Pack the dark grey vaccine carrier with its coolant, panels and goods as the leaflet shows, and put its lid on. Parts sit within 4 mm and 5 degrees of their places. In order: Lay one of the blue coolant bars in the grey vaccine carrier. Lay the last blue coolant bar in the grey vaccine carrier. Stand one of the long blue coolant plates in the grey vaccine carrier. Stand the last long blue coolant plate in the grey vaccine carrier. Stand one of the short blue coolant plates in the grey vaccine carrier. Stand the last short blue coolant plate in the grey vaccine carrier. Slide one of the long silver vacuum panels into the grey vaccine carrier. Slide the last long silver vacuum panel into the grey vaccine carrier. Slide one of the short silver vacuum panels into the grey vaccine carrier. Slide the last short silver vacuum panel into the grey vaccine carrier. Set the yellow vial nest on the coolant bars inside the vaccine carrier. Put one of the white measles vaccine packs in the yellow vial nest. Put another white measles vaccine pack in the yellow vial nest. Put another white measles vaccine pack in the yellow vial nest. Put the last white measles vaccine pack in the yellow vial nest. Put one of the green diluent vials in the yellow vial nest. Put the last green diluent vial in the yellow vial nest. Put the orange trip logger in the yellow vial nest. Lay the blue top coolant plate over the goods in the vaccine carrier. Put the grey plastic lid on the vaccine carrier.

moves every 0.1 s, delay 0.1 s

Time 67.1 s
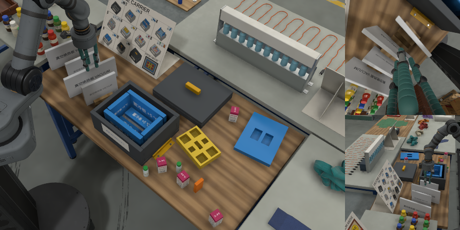C554 R408790532500600500555500417035e393672496

hold
hold
hold
hold
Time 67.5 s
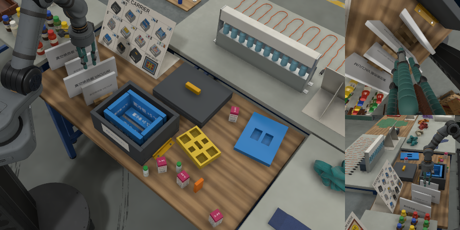C554 R407790534500600501556501417035e392673497

R501508500
R501516500
R501520500
R500519500
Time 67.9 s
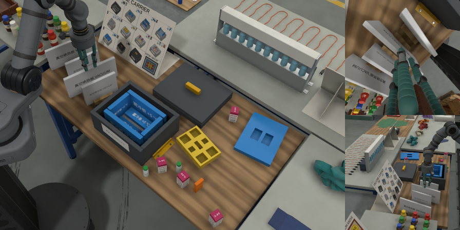C554 R407796534499600500556501417035e394676500

R500517499
R500514500
R500509500
hold
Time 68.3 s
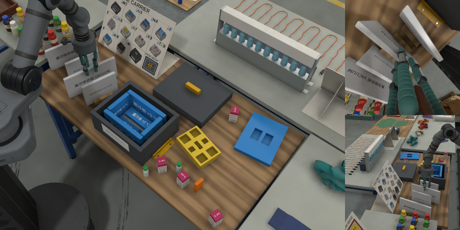C554 R407802534499600501556501417035e395679503

hold
R500499500500500499485
hold
R500500500500500500500
